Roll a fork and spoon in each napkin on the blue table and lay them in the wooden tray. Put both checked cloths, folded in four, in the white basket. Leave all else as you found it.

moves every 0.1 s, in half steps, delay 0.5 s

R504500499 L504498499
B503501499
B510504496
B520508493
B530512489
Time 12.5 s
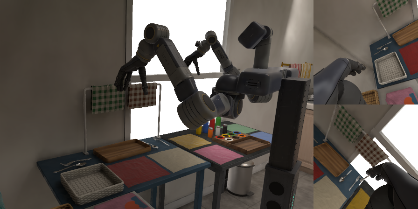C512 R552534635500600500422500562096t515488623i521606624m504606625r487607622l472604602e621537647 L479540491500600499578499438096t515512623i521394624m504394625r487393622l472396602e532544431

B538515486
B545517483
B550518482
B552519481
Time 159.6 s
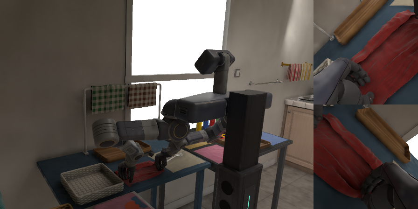C512 R512674590500600500427500568000t517547618i521557623m504561623r488563622l472564609e591629625 L469674559500600500545500411017t515466623i521435625m504433625r487435621l472433609e455580475

Rt500495502r500498500l501499500 L501502501i500492503m500495503
Rt500495502i500502501r500499500 L501502501499500499500t500500501i500497501m500498501r500506500l500506500
R503502500499500499500t500495502i500503501m500501501r500502500l500502500 Lt500492499i500502500m500501500
Rt500497501r500500499l500499500 Lt501484496i500506498m500503499
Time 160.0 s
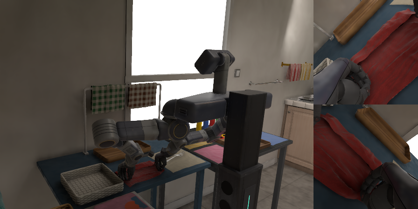C512 R512674591500600500427500568000t516544621i521556623m504560624r488557622l472559609e591629625 L469674559500600500545500411000t516453619i521442623m504439623r487437621l472435609e455580475

R501502499499500499500t500503499i500499500m500499500l500499500 L500502500497500500500t502479492i500510497m500506498r500503500l501503500
R501502499499500499500t501509497i500496499m500498499 Lt502484493i500509497r500502500
R503502500499500499500t501515494i500492497m500496498r500499500 L501500499499500499500t501491496m500504499l500502500
R503502500499500499500t501514494i500493497 Lt499509505i500500502m500501502r500505500l500505500
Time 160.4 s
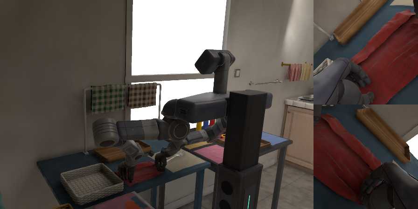C512 R512674591500600500427500568004t516539623i521557624m504559624r488555622l473557609e591629625 L469673559501600500545499411017t515469624i521437625m504436625r487438622l472436609e454579475

R503500500m500497499 L503498500499500499500m500501502r500505500l500505500
R503500500499500499500 Lt499506504i500501502m500502502r500505500l500505500
Rm500498500 Lt500499501i500504500m500504500r500505500l500506500
Rt502509497i499493498 Lt500496500i500505500m500505500r500505500l500505500
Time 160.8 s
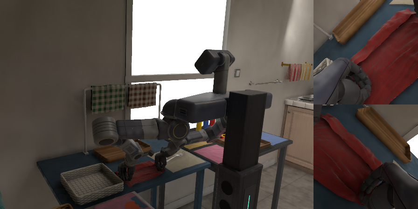C512 R512674591501600499427502568001t516541622i520556624m504559624r488555621l473557609e591629625 L469674559501600498545498411000t516453620i521443624m504441623r487442622l473440609e454579476

R501500499r500499500l500499500 Lt500495500i500506500m500505500r500505500l500505500
R501498499i499492498 L503500500t500495500i500505499m500505500
R501494501t502510496i500491497m500498500r500498500l500498500 L501496501i500506499m500505500
R499490504 L500490503t500495499i500504499m500501500
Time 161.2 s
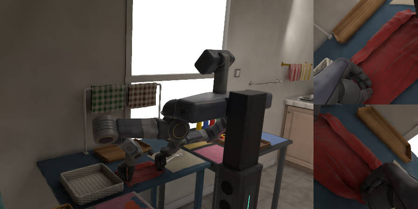C512 R512674591502600498427503568000t515547620i521555624m504556623r488555621l473557609e591629625 L469673559502600498545497411002t515460624i521444625m504443625r487447622l472445609e454577477

R499486504t502511495m500497499e497490506 L499486504t501488495i499508497m500503498
R500486503i499490496r500499500l500499500e496490507 L499486504t502479492i498512495m500505497
R500488503e497492506 L500488503t503476490i498514494m500506497
R499488501 L500488503t502493497i499505498m500501499r500496500l500498500
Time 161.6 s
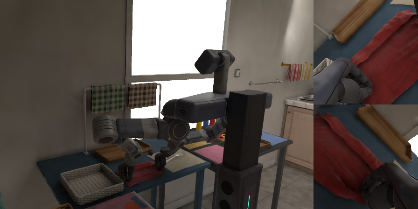C512 R512674590502600497427503568000t515547621i520555624m504555623r488554621l472556609e591629625 L469673559502600498545497411000t515458625i521448626m504449626r487452622l472451610e454577477

R499486501 L500486503t502496498i499504498l501496500
R500490503 L500490503
L501494501t502489496i499507497m501503499
Lt502491497i499506498m501502499l500499500
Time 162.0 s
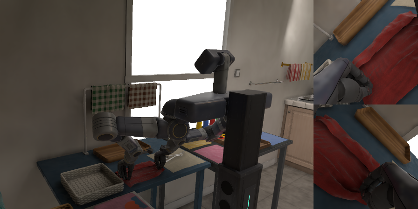C512 R512671591502600497427503568000t515547621i521555625m504553623r488552621l472554609e590627626 L468671560502600498545497411000t514456624i521449626m504450625r487453622l472451609e453574478

Lt501497499i500503499m500501500
Li500503499
Li500503499
Rt500495504i500497501m500499502r500496500l500495500 Lt501498499i500502500m500500499l500499500
